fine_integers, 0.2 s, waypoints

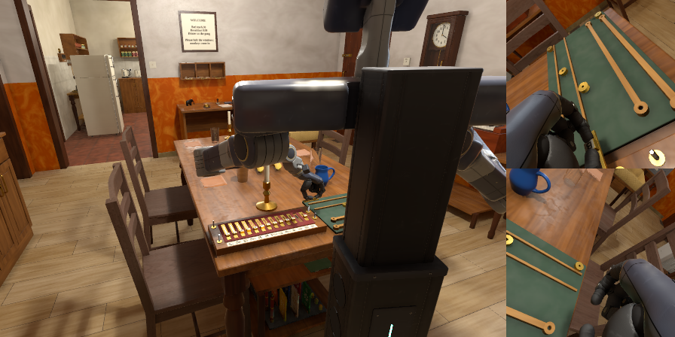R 497 -473 932, 0 0 -100, 99 14 0, 13, tips 17 27 106, 18 67 108, 7 43 74, -10 40 66, -22 39 59. L 468 -39 839, -7 -5 -100, -32 95 -3, 2, tips 18 -34 106, 19 -57 108, 7 -45 63, -10 -43 56, -22 -42 51. Base. Camera -535 271 1375, 93 -6 -36, -7 -100 -1
49668,-47305,93166,20564,23745,39,1299,1719,2702,10637,1753,6682,10801,653,4321,7388,-970,4043,6563,-2151,3883,5946,46802,-3871,83923,4883,-30281,625,152,1764,-3428,10588,1863,-5702,10814,664,-4460,6307,-993,-4319,5576,-2197,-4211,5059,0,0,0

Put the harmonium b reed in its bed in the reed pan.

49663,-47301,93156,20560,23740,24,1312,1748,2648,10599,1748,6753,10716,655,4322,7399,-970,4043,6576,-2062,3879,5881,45503,-2592,83966,-68,-30326,581,29,1845,-4135,10215,2037,-4807,10277,665,-4418,6300,-1005,-4342,5565,-2161,-4212,5050,1,4,-1
